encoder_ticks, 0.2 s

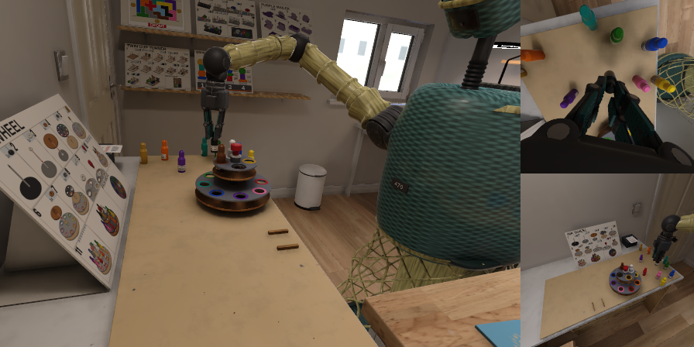R joints 147 56 36 109 -65 -79 -24, 668 -390 1017, 1 0 -100, -86 50 -1, 16. Torso joints 536. Camera 883 577 1282, -36 -86 -38, -93 35 9
3717,2690,2456,3289,1313,1151,1779,16,536

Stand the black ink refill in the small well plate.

3737,2661,2484,3272,1355,1116,1786,9,536
